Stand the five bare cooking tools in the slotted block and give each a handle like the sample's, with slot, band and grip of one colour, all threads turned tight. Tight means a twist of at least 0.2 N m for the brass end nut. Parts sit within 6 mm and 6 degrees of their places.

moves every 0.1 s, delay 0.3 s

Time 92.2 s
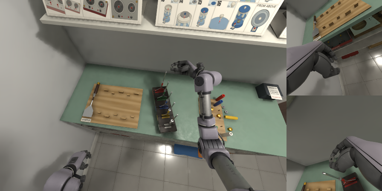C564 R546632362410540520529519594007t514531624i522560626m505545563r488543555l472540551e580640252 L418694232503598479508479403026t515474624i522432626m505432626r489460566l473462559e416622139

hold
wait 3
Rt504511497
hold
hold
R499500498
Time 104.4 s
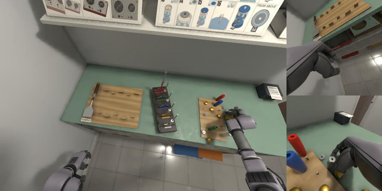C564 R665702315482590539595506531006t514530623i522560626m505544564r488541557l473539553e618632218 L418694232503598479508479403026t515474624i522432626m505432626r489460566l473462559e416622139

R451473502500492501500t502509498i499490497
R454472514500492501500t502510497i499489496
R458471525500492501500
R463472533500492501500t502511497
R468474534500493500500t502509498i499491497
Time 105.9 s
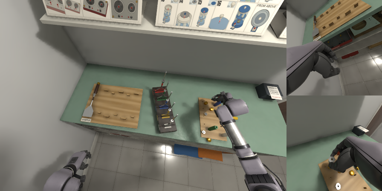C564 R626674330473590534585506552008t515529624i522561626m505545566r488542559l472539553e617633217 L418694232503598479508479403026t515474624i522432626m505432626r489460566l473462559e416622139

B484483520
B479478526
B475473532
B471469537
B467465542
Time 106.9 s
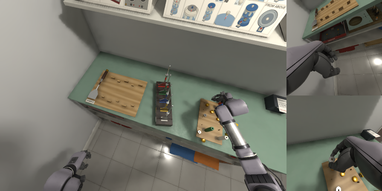C564 R627672327474590534586506551008t515529624i522561626m505545566r488542559l472539553e616631215 L418692231503598479507479403026t515474624i522432626m505432626r489460566l473462559e413620142

B452446563
Rt501506498m500499501 B451445564
B450443566
B452444565
Rt501505499 B451444565
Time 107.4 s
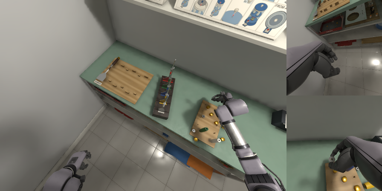C564 R626673330473590534585506553008t515529624i522561626m505545566r488542559l472539553e617632217 L420694228503598479510479403026t515474624i522432626m505432626r489460566l473462559e416621140

R500499501 B451444565
B452445564
B453447562
B455450558
Rl500499501 B457452556
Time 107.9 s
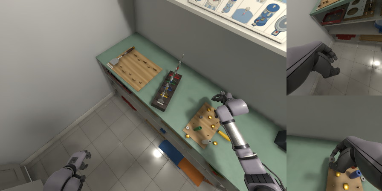C563 R622673329473590533584506554008t515529624i522561626m505544567r488542559l472539553e614632216 L416693225504598479511479403026t515474624i522432626m505432626r489460566l473462559e413620137

B460455553
B462457550
B465461546
B469466540
B473470536
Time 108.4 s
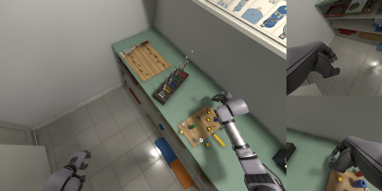C564 R622671330473590534585506552008t515529624i522561626m505544567r488542559l473539554e612631218 L415692231503598479509479403026t515474624i522432626m505432626r489460566l473462559e411620142

B477476529
B481481523
B485485519
B490489513
B495494506
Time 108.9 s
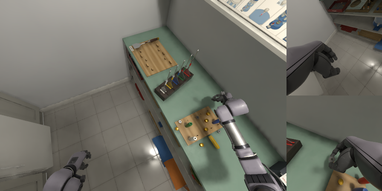C564 R623672327474590534586506551008t515529624i522561626m505544567r488542559l473539554e613631215 L415693231503598479507479402026t515474624i522432626m505432626r489460566l473462559e412620140

hold
hold
hold
hold
R499499500
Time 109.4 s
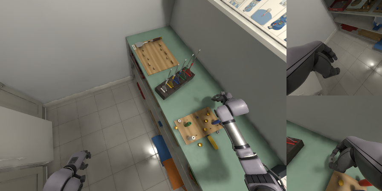C565 R625674329474590535586506551008t515529624i522561626m505544567r488542559l473539554e615633216 L416695233503598479507479402026t515474624i522432626m505432626r489460566l473462559e414623140

R494496502500499500500
R486492505500498500500
R474484510500496500500
R463477515500493500500
R456473517500492500500
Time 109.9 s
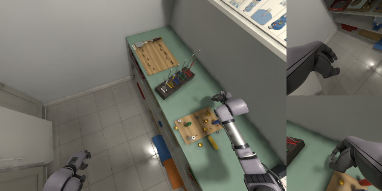C564 R623673329473590534585506552008t515529624i522561626m505544567r488542559l473539554e615634216 L416695233503598479507479402026t515474624i522432626m505432626r489460566l473462559e414623140

R453471518500492500500
R451470519500492500500
R450469519500491500500
R451470519500491500500
R451470518500492500500
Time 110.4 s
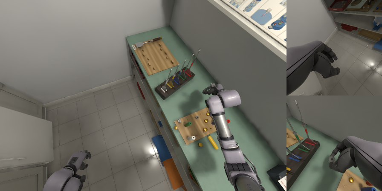C564 R602660337469590531578505562008t515529624i522561626m505544567r488542559l473539554e602641226 L416695233503598479507479402026t515474624i522432626m505432626r489460566l473462559e414623140

R451471518499492501500
R451470519499491501500
R452470519500491500500
R451470519500492500500
R454473517500493500500
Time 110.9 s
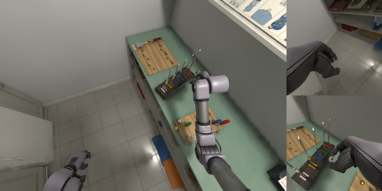C564 R576644346465590525568506573008t515529624i522561626m505544567r488542559l473539554e575645245 L416695233502598479507479402026t515474624i522432626m505432626r489460566l473462559e414623140

R458474516500493500500
R468480512500494500500
R480487508500496500500
R491495503
hold
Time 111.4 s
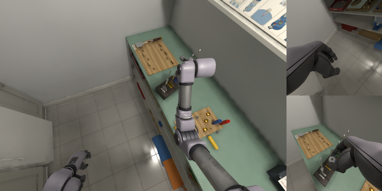C564 R552630355462590520557506582008t515529624i522561626m505544567r488542559l473539554e550637261 L416695233503598479507479402026t515474624i522432626m505432626r489460566l473462559e414623140

hold
R500500500
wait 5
R498500501
R497501503
R494501505
R492502506499500499500
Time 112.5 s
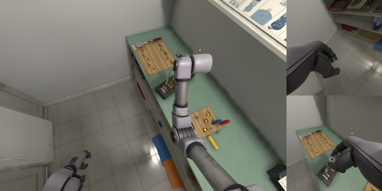C564 R548628357461590519555506583008t515529624i522561626m505544567r488542559l473539554e546634264 L416695233503598479507479402026t515474624i522432626m505432626r489460566l473462559e414623140

R493502505
R497503503
R499504501
R500505500
R500504500
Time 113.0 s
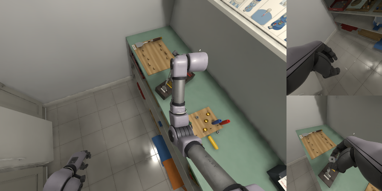C564 R545629359462591518555506583008t515529624i522561626m505544567r488542559l473539554e543633265 L416695233503598479507479402026t515474624i522432626m505432626r489460566l473462559e414623140

R500503500
R500502500
R500502500
hold
hold
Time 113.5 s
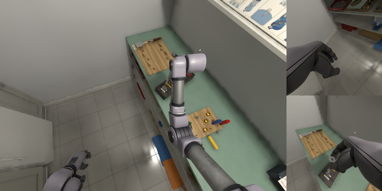C564 R545631359462591518555506583008t515529624i522561626m505544567r488542559l473539554e543633264 L416695233503598479507479402026t515474624i522432626m505432626r489460566l473462559e414623140

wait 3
R500502500
R500505500
R499511500
R499517500
R500523500
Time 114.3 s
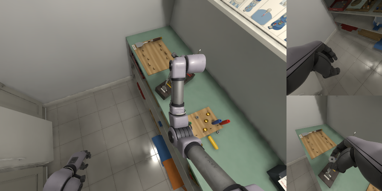C564 R545631359462591518555506583008t515529624i522561626m505544567r488542559l473539554e543634263 L416695233503598479507479402026t515474624i522432626m505432626r489460566l473462559e414623140

R500527499
R500530499
R499530500
R500529500
R500528499
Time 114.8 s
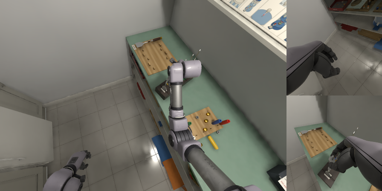C564 R545641359462591518555506583008t515529624i522561626m505544567r488542559l473539554e543637259 L416695233503598479507479402026t515474624i522432626m505432626r489460566l473462559e414623140

R500523499
R500518500
R500510500
R500506500t501504499i500496498
Rt500501500i500499500
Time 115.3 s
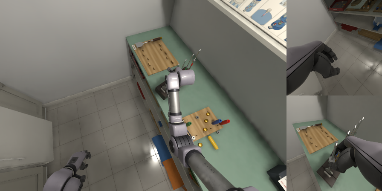C564 R544656359462591518555506583008t515529624i522561626m505544567r488542559l473539554e545641253 L416695233503598479507479402026t515474624i522432626m505432626r489460566l473462559e414623140

Rt500499500i500501500
hold
Rt500499500i500501500
Rt500499500
Rt500497500i500503500
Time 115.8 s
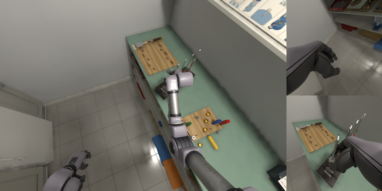C564 R544659359462591518555506583009t515529624i522562626m505544567r488542559l473539554e545642252 L416695233503598479507479402026t515474624i522432626m505432626r489460566l473462559e414623140

Rt500493500i501508500m500500502r500499502l500500502
Rm500500505r500499504l500499503
Rt500496500m500500506r500499505l500499504
Rt501500500m500500505r500499504l500499503
Rt500501500r500499503l500500502
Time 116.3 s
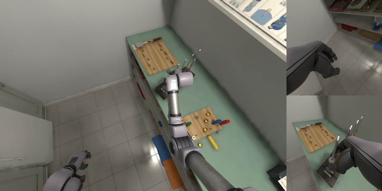C564 R544659359462591518555506583016t515524624i522567626m505544568r488541560l473538555e545642252 L416695233503598479507479402026t515474624i522432626m505432626r489460566l473462559e414623140

hold
Rm500500501r500500501l500500501
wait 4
R506500496
R513500490500501500500t500499500i500501499
R520501478499505500500
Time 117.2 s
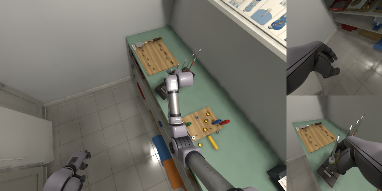C564 R544659359462591518555506583019t515522624i523571626m505543574r489540566l473537559e545642252 L416695233503598479507479402026t515474624i522432626m505432626r489460566l473462559e414623140

R524502465499510500500i500501500
R525504452498516499500
R525505443497521499500
R526506442498522499500
R530509443498521498500
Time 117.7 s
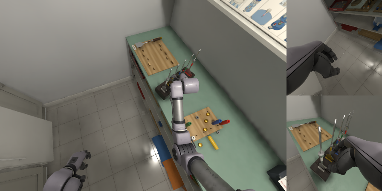C564 R553659348464591522563507577021t515522624i523572626m505543574r489540566l473537559e548646245 L416695233503598479507479402026t515474624i522432626m505432626r489460566l473462559e414623140

R535513446499519498500
R538516450500516498500
R541518454501513498500
R544520456501512498500
R545521457501511498500
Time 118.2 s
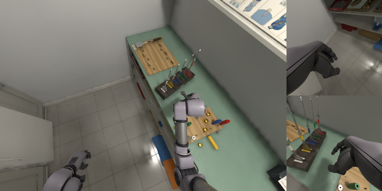C564 R570664319476592531587506549021t515522624i523572626m505543574r489540566l473537559e550653221 L416695233503598479507479402026t515474624i522432626m505432626r489460566l473462559e414623140

R545521459502510498500
R546523462502509499500
R548524464501507499500
R549525468501506500500
R551527469501505501500
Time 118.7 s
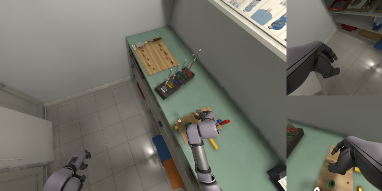C564 R593675296486592538595502530021t515522624i523572626m505543574r489540566l473537559e575651193 L416695233503598479507479402026t515474624i522432626m505432626r489460566l473462559e413622140

R552528472501504502500
R553528474501503502500
R552528475501502502500
R547525477501502502500
R536519482500502502500
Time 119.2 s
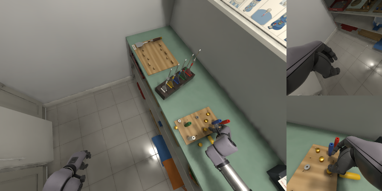C565 R620689280488591540598503522021t515522624i523572626m505543574r489540566l473537559e612628177 L416695233503598479507479402026t515474624i522432626m505432626r489460566l473462559e413622140

R522512489
R510506495
R503502498
hold
hold
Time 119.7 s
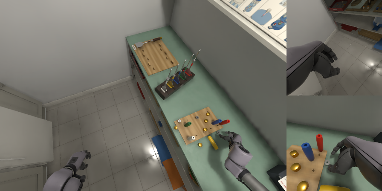C564 R639699271486590541598506519021t515522624i523572626m505543574r489540566l473537559e628611178 L416695233503598479507479402026t515474624i522432626m505432626r489460566l473462559e413623140

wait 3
R500505502
R499511504
R498516507
R497518508t500502500i500497500
R498516507t500505500i499494500
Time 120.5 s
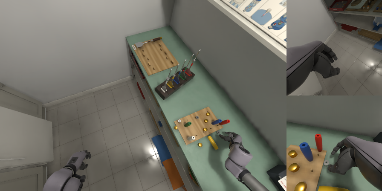C564 R639700271487590541598506519021t515522624i523572626m505543574r489540566l473537559e627612178 L416695233503598479507479402026t515474624i522432626m505432626r489460566l473462559e414623140

R498513506
R499509504t500504500i499494500
R499506503t500504500i499494499
Ri499494499
Rt500504500i499494500
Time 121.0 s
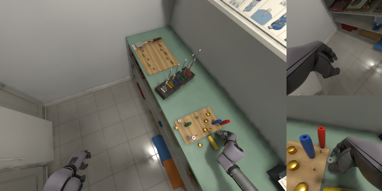C564 R638708275487590541598506519015t515525624i522567626m505543574r489540566l473537559e617624179 L416695233503598479507479402026t515474624i522432626m505432626r489460566l473462559e414623140

Rt500501500i500499500
Rt501505499i500495498m500500499r500500499l500500499
Rt501510497i499491496m500500497r500500497l500500497
Rt501511497i499490496
Rt501512497i499489497m500500497r500500497
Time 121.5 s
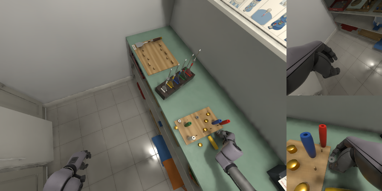C564 R638710275487590541598506519009t515528625i522561626m505543574r489540566l473537559e616626179 L416695233503598479507479402026t515474624i522432626m505432626r489460566l473462559e414623140

Rt502511497m500500497r500500497l500500498
Rt502509498i499491497m500500497l500500498
Rt503505499i500494498m500500497r500500497l500500498
R500499500t503504499i500495498m500500497l500501498
R500494500r500501498
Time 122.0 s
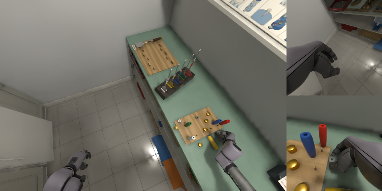C564 R638710275487590541598506519007t513530624i522561626m505544570r489540562l473537556e616626179 L416695233503598479507479402026t515474624i522432626m505432626r489460566l473462559e414623140

R500486500r500502499
R498474501t501505499r500501500l500501500
R493464503
R483458507501500499500
R474454511t501507498i499494498m500501500
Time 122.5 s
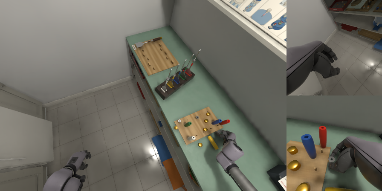C564 R638707275487590541598506519008t515529624i522561625m505544566r488541559l473538553e618624179 L416695233503598479507479402026t515474624i522432626m505432626r489460566l473462559e414623140

R469454513500501499500t501508498i499493498m500501499r500501499l500500499
R468453514500500498500t501509498i499491497m500501498r500501498l500501498
R466452514501500498500t502510498i499490497
R467453514501500498500t503511497i499489496m500500498r500501498
R467453514500500498500l500500499
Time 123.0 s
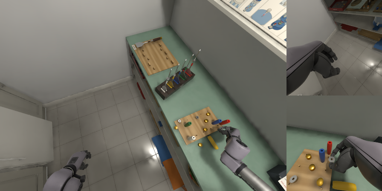C564 R628685279488590542598504518008t514529624i522561625m505544566r488541559l473539554e630609183 L416695233503598479507479402026t515474624i522432626m505432626r489460566l473462559e414623140

R467454515500500498500
R467454517501500498500
R466456519
R466459524500498499500
R464461530500497500500
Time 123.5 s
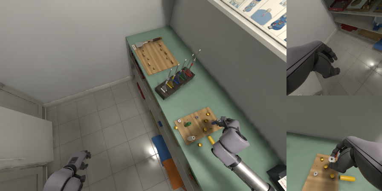C564 R611660287492590543598500518007t514530624i522560625m505545563r488543556l472540551e624621186 L416695233503598479507479402026t515474624i522432626m505432626r489460566l473462559e414623140

R463464536499496500500
R463467541499496501500
R462469545499495501500
R463472546499494502500
R463473547499493502500
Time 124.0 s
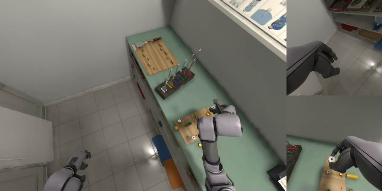C564 R593639300491590543598499522007t514530624i522560625m505545563r488543556l472540551e577652214 L416695233502598479507479402026t515474624i522432626m505432626r489460566l473462559e414623140

R466475547499493502500
R469481551499491502500
R475489552500489501500
R481499555500487501500
R484506559501484502500
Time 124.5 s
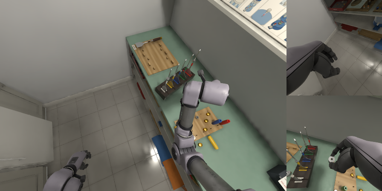C564 R573624324484591539594503533007t514530624i522560625m505545563r488543556l472540551e546644249 L416695233502598479507479402026t515474624i522432626m505432626r489460566l473462559e414623140

R489512560501483502500
R493514556501484501500
R496513542502488501500
R498509527502492501500
R500505512501496501500
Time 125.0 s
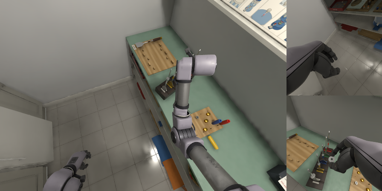C564 R563624353473591532583506555007t514530624i522560625m505545563r488543556l472540551e547634264 L416695233503598479507479402026t515474624i522432626m505432626r489460566l473462559e414623140

R501502504
hold
hold
hold
hold
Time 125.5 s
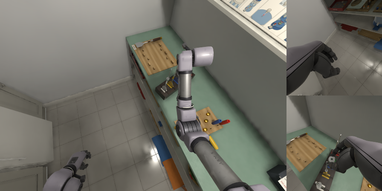C564 R561627366467590529575506566007t514530624i522560625m505545563r488543556l472540551e551630269 L416695233503598479507479402026t515474624i522432626m505432626r489460566l473462559e414623140

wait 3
R497500501
R494501503
R492502505
R492503505
R494505503499500500500
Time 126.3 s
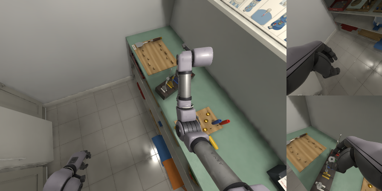C564 R560628366467590529575506566007t514530624i522560625m505545563r488543556l472540551e551630269 L416695233503598479507479402026t515474624i522432626m505432626r489460566l473462559e414623140

R498505501
R500505501
R500505500
R500504500
R500502500
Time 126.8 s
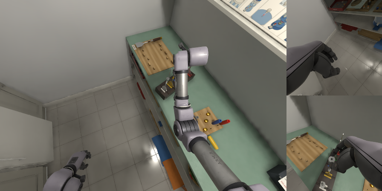C564 R558630368467590528575507566007t514530624i522560625m505545563r488543556l472540551e549629270 L416695233503598479507479402026t515474624i522432626m505432626r489460566l473462559e414623140

hold
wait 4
R500502500
R500505500
R500511500
R500517500
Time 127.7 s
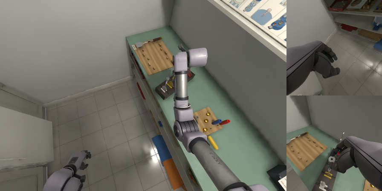C564 R558631368467590528575507566007t514530624i522560625m505545563r488543556l472540551e549630269 L416695233503598479507479402026t515474624i522432626m505432626r489460566l473462559e414623140

R500523500
R500527499
R500529500
R500529500
R500530500
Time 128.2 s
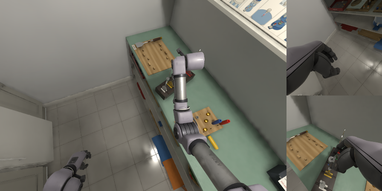C564 R558638368467590528575507566007t514530624i522560625m505545563r488543556l472540551e549632266 L416695233503598479507479402026t515474624i522432626m505432626r489460566l473462559e414623140

R500528500
R501524500t504510497m500501499
R501518500
R500511500
R499505500t502508498i499492497
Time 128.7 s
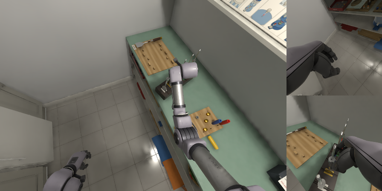C564 R558653368467590528575507566007t514530624i522560625m505545563r488543556l472540551e550637261 L416695233503598479507479402026t515474624i522432626m505432626r489460566l473462559e414623140

R499502500t500503499i500497499
Rt499500500i500501500
Rt500499500
Ri500501500
Rt500499500
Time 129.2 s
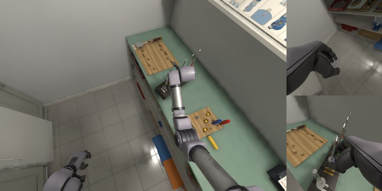C564 R558659368467590528575507566009t515529624i522561625m505545563r488543556l472540551e550638260 L416695233503598479507479402026t515474624i522432626m505432626r489460566l473462559e414623140

Rt500497500i500503500
Rt500494500i501507500m500499504r500499503l500499502
Rm500498507r500499505l500499504
Ri500505500m500498507r500499505l500499504
Rt500499500m500499507r500499505l500499505
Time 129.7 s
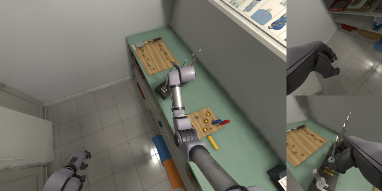C564 R558659368467590528575507566012t515527624i522563625m505545562r488543556l472540551e550638260 L416695233503598479507479402026t515474624i522432626m505432626r489460566l473462559e414623140

Ri500501500m500500505r500499505l500499504
Rr500499504l500499504
Rr500499503
Rm500500501
hold
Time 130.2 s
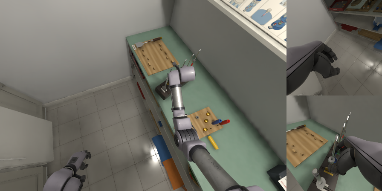C564 R558659368467590528575507566019t515522624i523570625m505543572r489541563l473538557e550638260 L416695233503598479507479402026t515474624i522432626m505432626r489460566l473462559e414623140

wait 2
R505500495
R510501489t500499500i500501500
R517505479
R523510470500501500500i500501500
R528518462500502500500
